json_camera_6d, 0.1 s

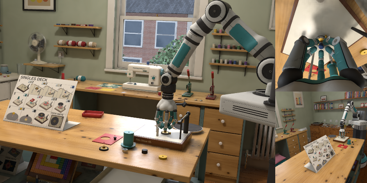R 148 183 1632, -5 98 17, -64 10 -76, 28, tips 0 -22 147, 20 -6 146, 13 18 146, -13 18 146, -21 -7 146. Base. Camera 538, 5 -98 -17
{"arm": {"position": [0.148, 0.183, 1.632], "rotation": [0.763, 0.151, -0.628, -0.644, 0.099, -0.759], "gripper": 0.028, "thumb": [0.000, -0.022, 0.147], "index": [0.020, -0.006, 0.146], "middle": [0.013, 0.018, 0.146], "ring": [-0.013, 0.018, 0.146], "little": [-0.021, -0.007, 0.146]}, "base": [0.000, 0.000, 0.000]}

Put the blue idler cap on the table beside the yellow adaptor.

{"arm": {"position": [0.148, 0.185, 1.632], "rotation": [0.764, 0.153, -0.627, -0.643, 0.099, -0.759], "gripper": 0.028, "thumb": [0.000, -0.022, 0.147], "index": [0.021, -0.006, 0.147], "middle": [0.013, 0.018, 0.147], "ring": [-0.012, 0.018, 0.147], "little": [-0.021, -0.007, 0.147]}, "base": [0.000, 0.000, 0.000]}
